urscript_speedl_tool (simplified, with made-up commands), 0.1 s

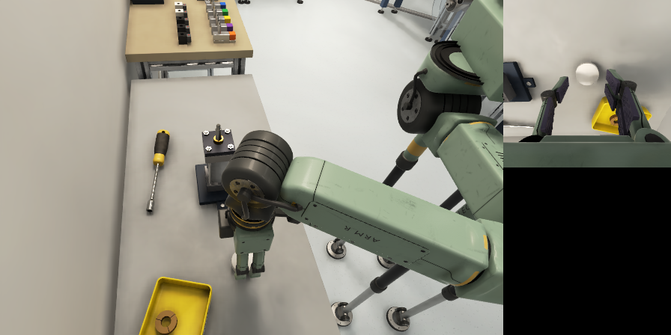R 30 519 219, 0 100 1, 16 1 -99, 63. Base. Camera 584, 6 78 62, 100 -8 0

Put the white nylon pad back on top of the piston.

speedl(in_tool([0.001, 0.001, 0.058, 0.00, -0.03, -0.22]), a=5)
rq_move(121)
set_base([0.000, 0.000, 0.00])
